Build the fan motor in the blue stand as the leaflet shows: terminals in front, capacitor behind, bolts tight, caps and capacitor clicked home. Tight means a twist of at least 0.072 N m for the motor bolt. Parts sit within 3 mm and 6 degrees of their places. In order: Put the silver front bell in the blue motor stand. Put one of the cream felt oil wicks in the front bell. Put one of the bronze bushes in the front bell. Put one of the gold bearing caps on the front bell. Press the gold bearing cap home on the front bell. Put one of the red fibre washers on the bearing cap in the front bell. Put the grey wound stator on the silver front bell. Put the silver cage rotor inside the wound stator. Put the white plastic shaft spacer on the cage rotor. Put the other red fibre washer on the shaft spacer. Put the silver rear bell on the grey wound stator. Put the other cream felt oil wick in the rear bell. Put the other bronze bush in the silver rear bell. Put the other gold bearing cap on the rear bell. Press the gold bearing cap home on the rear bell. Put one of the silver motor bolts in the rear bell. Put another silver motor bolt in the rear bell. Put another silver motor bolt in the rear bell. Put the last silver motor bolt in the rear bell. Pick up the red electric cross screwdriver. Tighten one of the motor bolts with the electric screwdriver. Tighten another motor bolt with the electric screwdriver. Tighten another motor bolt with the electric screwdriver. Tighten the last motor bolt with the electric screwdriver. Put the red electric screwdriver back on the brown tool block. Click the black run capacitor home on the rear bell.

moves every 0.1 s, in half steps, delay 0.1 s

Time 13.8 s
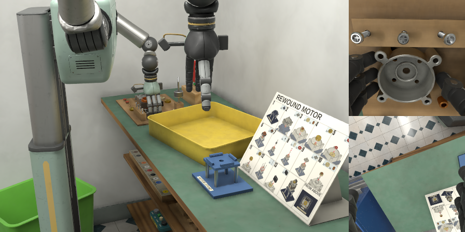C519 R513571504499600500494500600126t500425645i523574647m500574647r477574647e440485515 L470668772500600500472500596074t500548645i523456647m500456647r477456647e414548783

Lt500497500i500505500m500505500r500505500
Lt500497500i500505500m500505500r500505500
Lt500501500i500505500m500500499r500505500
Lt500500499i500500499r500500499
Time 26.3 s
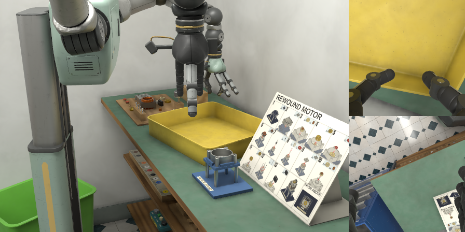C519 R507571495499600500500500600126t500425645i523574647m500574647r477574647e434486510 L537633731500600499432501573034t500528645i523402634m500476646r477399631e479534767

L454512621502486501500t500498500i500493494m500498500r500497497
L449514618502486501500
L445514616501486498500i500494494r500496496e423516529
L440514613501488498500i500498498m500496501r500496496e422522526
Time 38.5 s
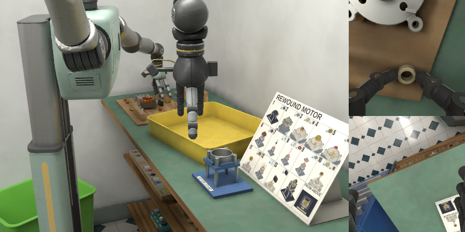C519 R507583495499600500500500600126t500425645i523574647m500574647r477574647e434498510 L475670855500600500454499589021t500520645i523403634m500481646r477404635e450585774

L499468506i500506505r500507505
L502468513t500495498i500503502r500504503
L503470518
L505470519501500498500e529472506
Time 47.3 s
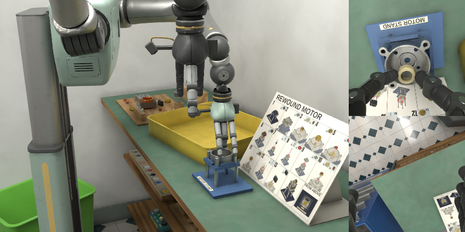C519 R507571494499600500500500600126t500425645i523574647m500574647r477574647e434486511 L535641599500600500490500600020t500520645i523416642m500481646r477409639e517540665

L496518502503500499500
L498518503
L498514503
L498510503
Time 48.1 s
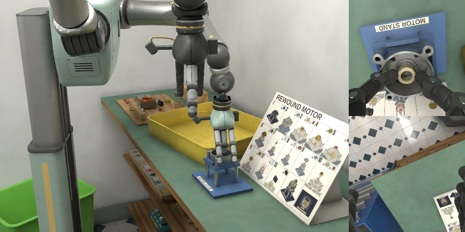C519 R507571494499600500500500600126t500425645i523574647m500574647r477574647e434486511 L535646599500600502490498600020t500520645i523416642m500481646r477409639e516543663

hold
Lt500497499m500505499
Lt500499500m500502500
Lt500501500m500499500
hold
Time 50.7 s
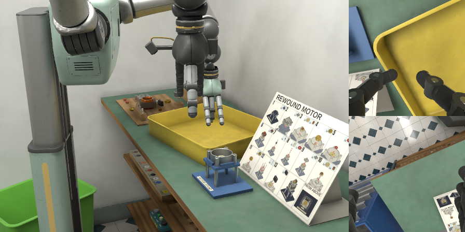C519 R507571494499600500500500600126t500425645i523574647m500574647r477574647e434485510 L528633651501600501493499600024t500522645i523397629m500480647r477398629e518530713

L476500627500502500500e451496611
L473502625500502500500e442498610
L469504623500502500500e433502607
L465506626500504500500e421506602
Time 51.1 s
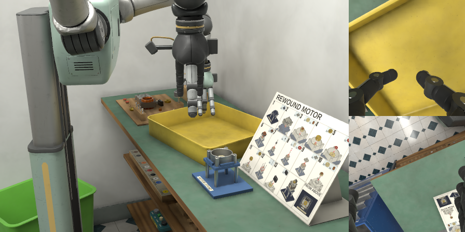C519 R507571495499600500500500600126t500425645i523574647m500574647r477574647e434485510 L522634682500600500495500600024t500522645i523397629m500480647r477398629e503529744

L463508627e411512601
L460508623502502501500e405516590
L458510624502502501500e395520584
L456512622500502500500e383528577
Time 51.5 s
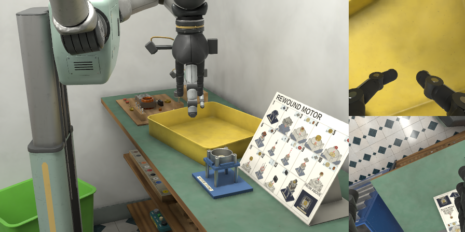C519 R507571495499600500500500600126t500425645i523574647m500574647r477574647e434486510 L514636708500600500498500600024t500522645i523397629m500480647r477398629e481533765

L452512620500502500500
L448514620502504501500
L447514617
L448516616501502498500
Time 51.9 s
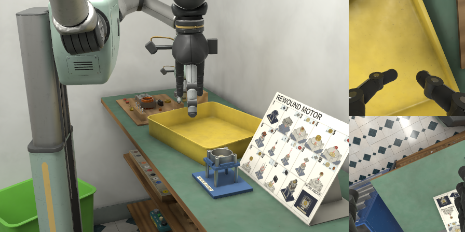C519 R507571495499600500500500600126t500425645i523574647m500574647r477574647e434486510 L504639734500600500500500600024t500522645i523397629m500480647r477398629e453542778

L447516617500502500500
L445518616e390530505
L447518613503502499500e410508498
L446520615503502499500e424492495
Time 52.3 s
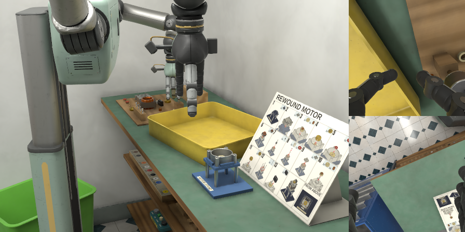C519 R507571495499600500500500600126t500425645i523574647m500574647r477574647e434485510 L493643759500600499501501600024t500522645i523397629m500480647r477398629e427549780

L447522613e441490493
L452526609501502498500
L455532601501504498500
L460538583
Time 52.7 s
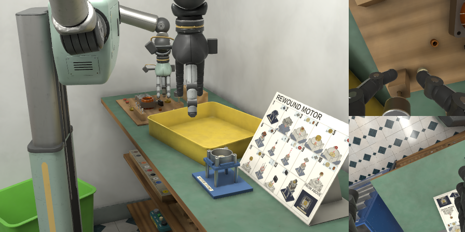C519 R507571495499600500500500600126t500425645i523574647m500574647r477574647e434486510 L482649783500600499503501600024t500522645i523397629m500480647r477398629e416547778

L472540560
L483542532
L494542510
L497526501
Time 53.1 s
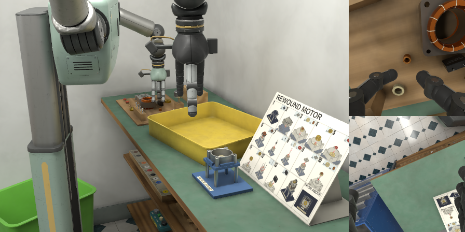C519 R507571495499600500500500600126t500425645i523574647m500574647r477574647e434486510 L479659791500600499503501600024t500522645i523397629m500480647r477398629e418547779

hold
hold
hold
hold
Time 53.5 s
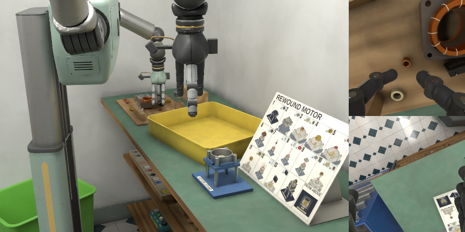C519 R507571495499600500500500600126t500425645i523574647m500574647r477574647e434486510 L478660791500600500503500600024t500522645i523397629m500480647r477398629e418547779

hold
L502500497
hold
L499498497
hold
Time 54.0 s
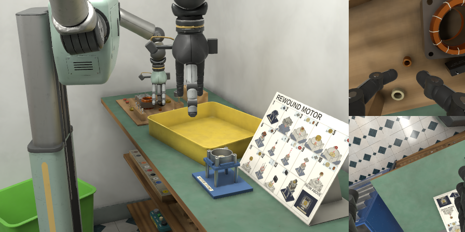C519 R507571495499600500500500600126t500425645i523574647m500574647r477574647e434486510 L479660791500600500503500600024t500522645i523397629m500480647r477398629e419547779

hold
L498514499
L498528499e515508502
L497536501e521510503
L499534502e521506503
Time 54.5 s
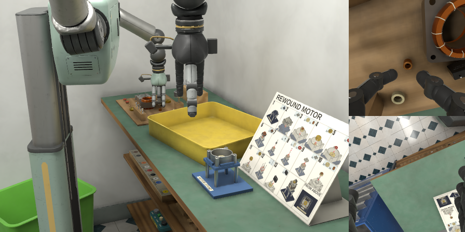C519 R507571495499600500500500600126t500425645i523574647m500574647r477574647e434485510 L479664791500600500503500600024t500522645i523397629m500480647r477398629e421548779

L497528501500502500500
L496520500
hold
hold
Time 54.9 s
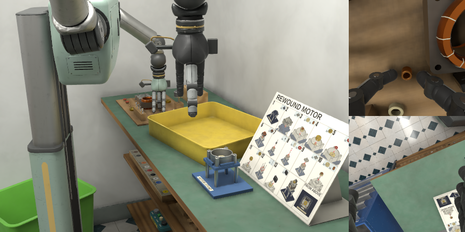C519 R507571495499600500500500600126t500425645i523574647m500574647r477574647e434485510 L478670791500600500504500600024t500522645i523397629m500480647r477398629e424548779

L498498499
hold
Lt500498500m500502500
Lt500495500m500505500
Lt500495500m500505500
Lt500495500m500505500
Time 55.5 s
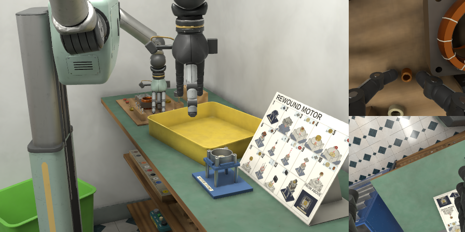C519 R507571495499600500500500600126t500425645i523574647m500574647r477574647e434485510 L478670791500600500504500600019t500519645i523397629m500483647r477398629e424548779

Lt500495500m500505500
Lt500495500m500505500
Lt500495500m500505500
Lt500497499i500501501m500505498
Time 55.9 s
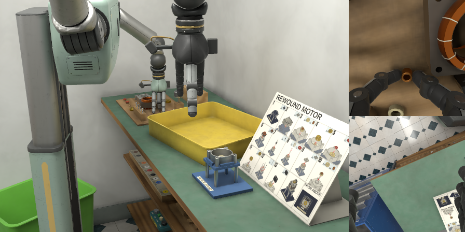C519 R507571495499600500500500600126t500425645i523574647m500574647r477574647e434485510 L478670791500600500504500600011t500515645i523397629m500486647r477398629e424548779

Lt500495498i500504503m500509496r500503503
Li500507506r500507505
L498496499t500493497i500506505m500510496r500508506
L498480499i500506505r500506505
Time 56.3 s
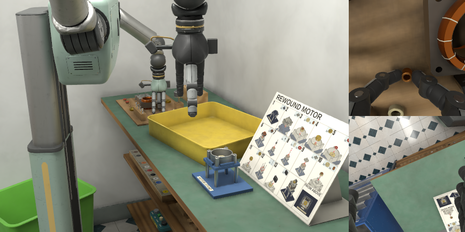C519 R507571495499600500500500600126t500425645i523574647m500574647r477574647e434485510 L478670791500600500504500600009t500515645i523402633m500487647r477402633e424548779

L499458497i500506505r500507505
L502436489
L504426481
L512424468r500505503
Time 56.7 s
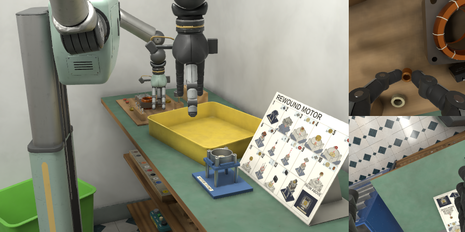C519 R507571495499600500500500600126t500425645i523574647m500574647r477574647e434485510 L479660790500600500504500600009t500514645i523408638m500487647r477410639e417547778

L518432453r500505503e488504497
L527442435
L532452422e522492506
L540460405r500503501
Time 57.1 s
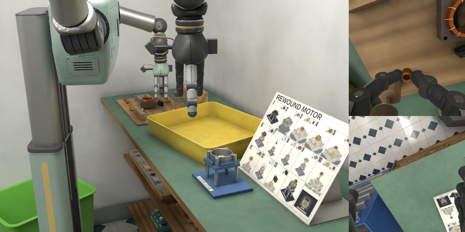C519 R507571495499600500500500600126t500425645i523574647m500574647r477574647e434486510 L483647780500600500504500600009t500514645i523410639m500487647r477414641e416547778

L542470393
L545480387
L547486384
L546492386
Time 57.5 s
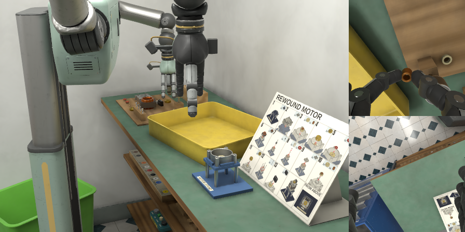C519 R507571495499600500500500600126t500425645i523574647m500574647r477574647e434486510 L493640755500600500504500600009t500514645i523410639m500487647r477418643e432546780

L546498383
L544500382
L545498380e631498475
L542498381500498500500e637494460
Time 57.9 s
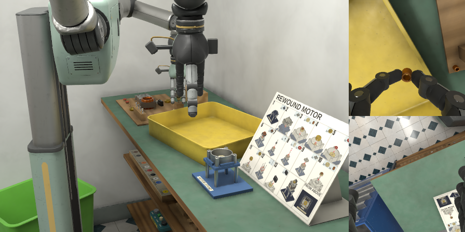C519 R507571495499600500500500600126t500425645i523574647m500574647r477574647e434485510 L504640730500600500504500600009t500514645i523410639m500487647r477417643e458546777

L540498384e632488450
Re502500501 L537500378e634478435
L536498380e627462422
L533498380e620470406
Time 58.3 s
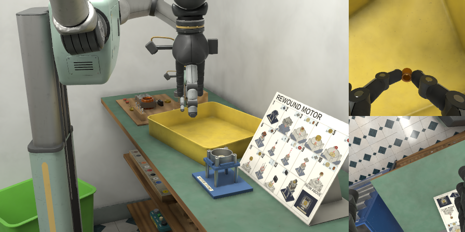C519 R507571495499600500500500600126t500425645i523574647m500574647r477574647e434485510 L512640704500600501503499600009t500514645i523410639m500487647r477417643e487541762

L532498382e603488403
L530500378e593502397
L527498379e582488393
L525498378e574478379
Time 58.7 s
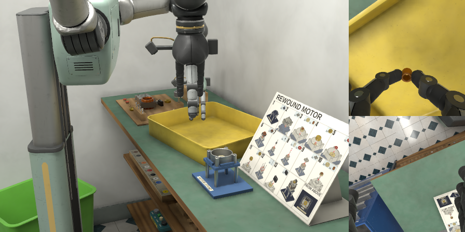C519 R507571494499600500500500600126t500425645i523574647m500574647r477574647e434485510 L520640678500600501503499600009t500514645i523410639m500487647r477417643e508538739

L524498380e560490382
L524498377e549504385
L520500379e537508385
L518500378e529504380
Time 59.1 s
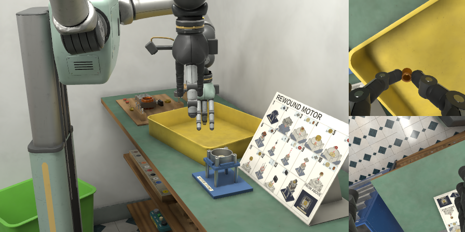C519 R507571494499600500500500600126t500425645i523574647m500574647r477574647e434485510 L526640651500600501503499600009t500514645i523410639m500487647r477417643e519538713

L517498380e518490378
L518496378e509488375
L518498378e500500374
L518500387e493510387
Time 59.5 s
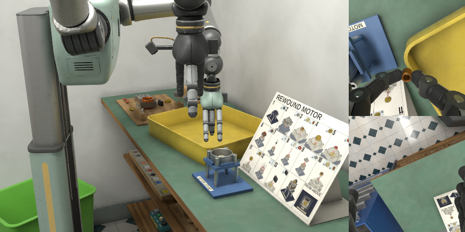C519 R507571494499600500500500600126t500425645i523574647m500574647r477574647e434486511 L530640625500600501503499600009t500514645i523410639m500487647r477417643e521536687

L515498395e486512394
L512498417e483512414
L510498436e484510433
L504498461e487506455
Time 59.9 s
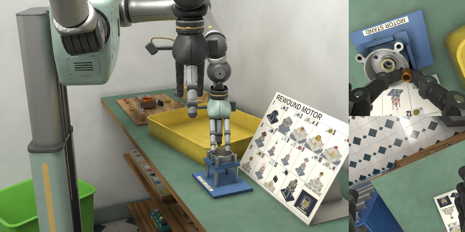C519 R507571494499600500500500600126t500425645i523574647m500574647r477574647e434485510 L534640604500600501503499600009t500514645i523410639m500487647r477417643e517539667

L503498479
hold
L497498501
L496500502
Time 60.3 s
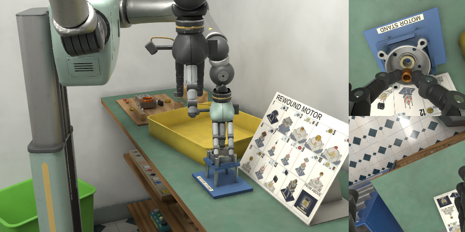C519 R507571494499600500500500600126t500425645i523574647m500574647r477574647e434486511 L535640599501600501503499600009t500514645i523410639m500487647r477417643e516539664

hold
hold
hold
hold
L497498505
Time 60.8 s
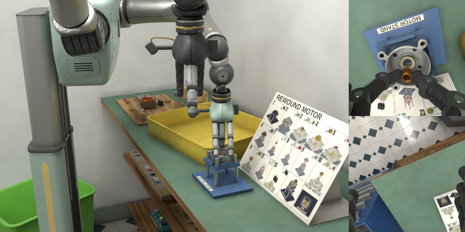C519 R507571494499600500500500600126t500425645i523574647m500574647r477574647e434486511 L534640599501600501503499600009t500514645i523410639m500487647r477417643e516539664

L496498507
hold
hold
hold
L499504502499500502500
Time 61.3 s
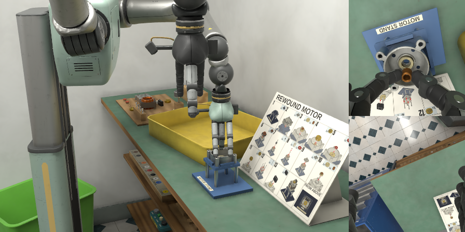C519 R507571494499600500500500600126t500425645i523574647m500574647r477574647e434486511 L534640600501600501503499600009t500514645i523410639m500487647r477417643e517539665

L499512502497500501500
L499520502497500501500
L499520502497500501500
L499518502497500501500
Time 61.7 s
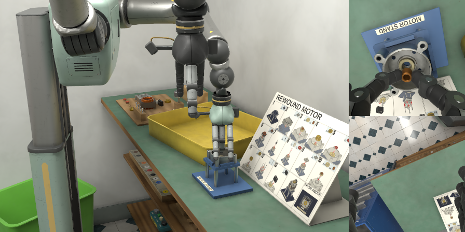C519 R507571494499600500500500600126t500425645i523574647m500574647r477574647e434486511 L534644599500600499503501600009t500514645i523410639m500487647r477417643e517542665

L499516502
L499512502
L499506502
hold
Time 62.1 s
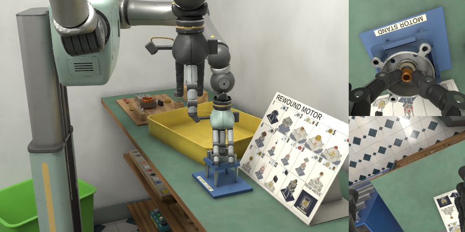C519 R507571494499600500500500600126t500425645i523574647m500574647r477574647e434486511 L535647599500600499503501600009t500514645i523410639m500487647r477417643e517544665

L496500502
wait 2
Lt500495498m500508497
Lt500498499m500503499
Lt500501500i500499500m500499500
hold
Lt500501500m500499500
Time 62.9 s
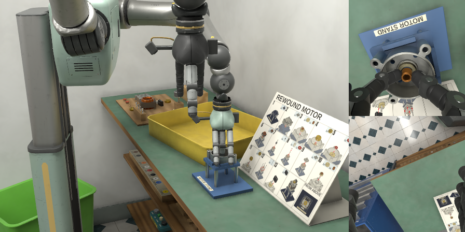C519 R507571494499600500500500600126t500425645i523574647m500574647r477574647e434486511 L535647599500600499503501600011t500515645i523410639m500486647r477417643e517544665

Lt500501500i500499500
Lt500503500m500497500
Lt500503500i500501501
Li500499499r500496498
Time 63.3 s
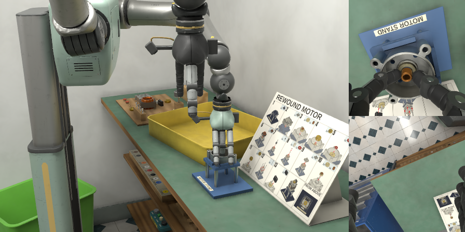C519 R507571494499600500500500600126t500425645i523574647m500574647r477574647e434486511 L535647599500600499503501600015t500517645i523409639m500484647r477417643e517544665

Li500494496r500489494
Li500495496r500487492
Li500489492r500487491
Lr500491493
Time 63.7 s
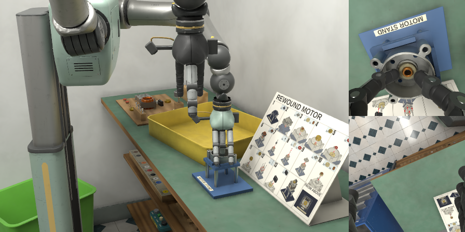C519 R507571494499600500500500600126t500425645i523574647m500574647r477574647e434486511 L535647599500600499503501600018t500519645i523408638m500483647r477407637e517544665

hold
hold
L499478502t500503500i500497497m500498500
L497460505t500506500i500497497m500494500r500498499
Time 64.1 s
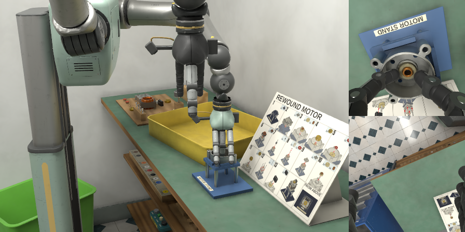C519 R507571494499600500500500600126t500425645i523574647m500574647r477574647e434486511 L534647599500600499503501600018t500519645i523401632m500482647r477400631e517543665

L498456520t500509500i500496497m500491500r500498498
L497462537t500510500i500497498m500491500
L496470565i500496497m500494499r500499499e515474565
L496480593500498500500e515472585
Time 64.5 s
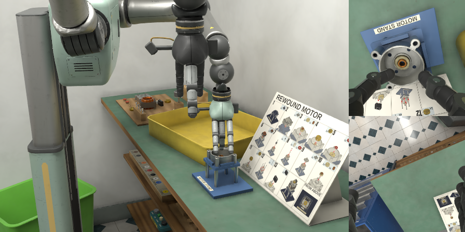C519 R507571494499600500500500600126t500425645i523574647m500574647r477574647e434485511 L534638604500600498504502600036t500527645i523398630m500474647r477399630e519537675

L495486615
L493488626500498500500m500499500
L493490630500496500500
L490494631
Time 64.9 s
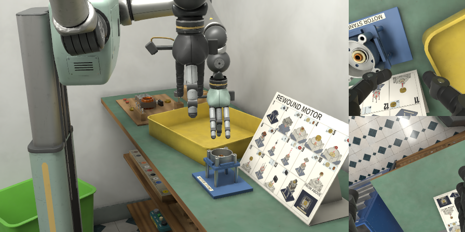C519 R507571495499600500500500600126t500425645i523574647m500574647r477574647e434485511 L534635630500600498502502600041t500530645i523397629m500472646r477398629e520534701

L488496630502496501500e478484612
L485496628502496501500
L481496628502496501500
L476496632500496500500
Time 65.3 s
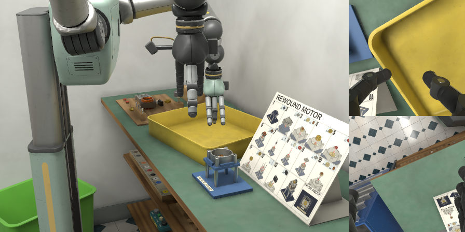C519 R507571494499600500500500600126t500425645i523574647m500574647r477574647e434486511 L531635657500600498499502600041t500531645i523397629m500472646r477398629e514531726

L471498629500496500500e441494609
L465498626502496501500
L461496626503494499500
L458498624
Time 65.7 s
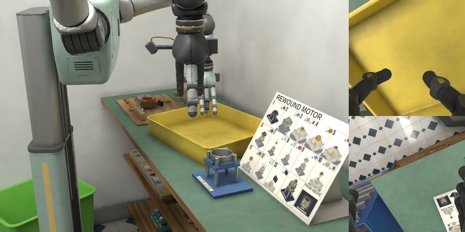C519 R507571495499600500500500600126t500425645i523574647m500574647r477574647e434485510 L524634685500600498496502600041t500531645i523397629m500472646r477398629e498531751

L456498622500496500500e402508588
L452498625502494501500
L448496625502494501500
L444498623502494501500
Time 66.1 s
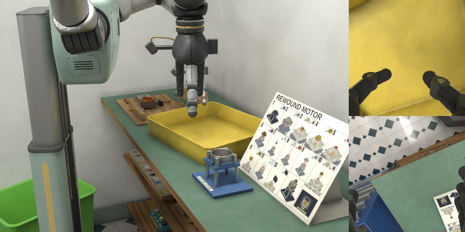C519 R507571495499600500500500600126t500425645i523574647m500574647r477574647e434485510 L515634711500600499492501600041t500531645i523397629m500472646r477398629e473534770

L444498618
L445498614502494501500
L452498593
L464498574503496499500
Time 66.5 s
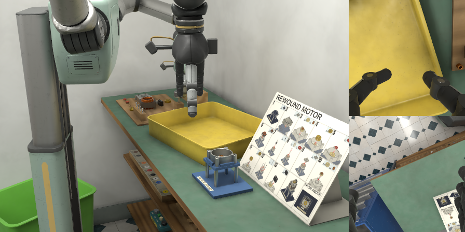C519 R507571495499600500500500600126t500425645i523574647m500574647r477574647e434485510 L503634736500600499488501599041t500531645i523397629m500472646r477398629e446543779

L469498565
L467498571500496500500
L457500593500496500500e421512500
L448504611502496501500e419490496
